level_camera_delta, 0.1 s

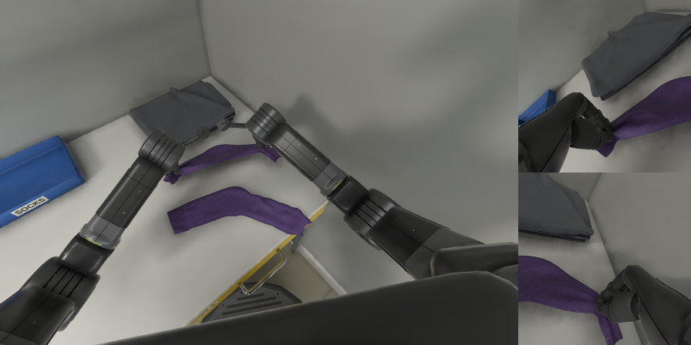R 5 583 492, 0 100 0, 4 0 100, 0, tips 15 40 125, 20 48 125, 4 51 126, -13 47 122, -28 49 109. L -248 582 400, 0 100 0, 61 0 -79, 0, tips 14 -36 126, 21 -50 125, 4 -50 126, -13 -47 122, -27 -49 109. Base. Head -10 56. Camera 1433, 0 83 55, 100 0 0

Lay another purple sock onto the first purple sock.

R508489472500505500500t503518493i500489496m501494497r500501500l500501500 L503490485500505500500t503475491i499512495m500504498r500499500l500500500 B500500500
